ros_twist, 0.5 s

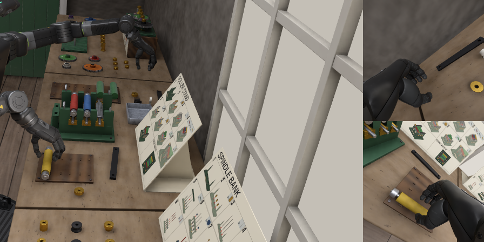R 431 -256 54, 0 0 -100, 95 31 0, 35, tips 15 22 124, 21 71 125, 4 72 125, -13 73 122, -28 74 109. L 621 546 110, 0 0 -100, -98 -22 0, 35, tips 15 -22 125, 21 -72 126, 4 -72 125, -13 -73 122, -28 -74 109. Base. Camera 869 -1571 918, -1 90 -45, 98 9 15

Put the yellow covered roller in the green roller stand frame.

right_twist: {linear: {x: 0.001, y: 0.001, z: -0.032}, angular: {x: 0.00, y: 0.00, z: -0.02}}
right_gripper: {position: 0.040}
right_thumb: {thumb_x: 0.000, thumb_y: -0.004, thumb_z: 0.000}
right_index: {index_x: 0.000, index_y: 0.006, index_z: 0.000}
right_middle: {middle_x: 0.000, middle_y: 0.006, middle_z: 0.000}
right_ring: {ring_x: 0.000, ring_y: 0.006, ring_z: 0.000}
right_little: {little_x: 0.000, little_y: 0.006, little_z: 0.000}
left_twist: {linear: {x: 0.001, y: 0.001, z: -0.001}, angular: {x: 0.00, y: 0.00, z: 0.00}}
left_gripper: {position: 0.035}
left_thumb: {thumb_x: 0.000, thumb_y: 0.000, thumb_z: 0.000}
left_index: {index_x: 0.000, index_y: 0.000, index_z: 0.000}
left_middle: {middle_x: 0.000, middle_y: 0.000, middle_z: 0.000}
left_ring: {ring_x: 0.000, ring_y: 0.000, ring_z: 0.000}
left_little: {little_x: 0.000, little_y: 0.000, little_z: 0.000}
cmd_vel: {linear: {x: 0.000, y: 0.000}, angular: {z: 0.000}}
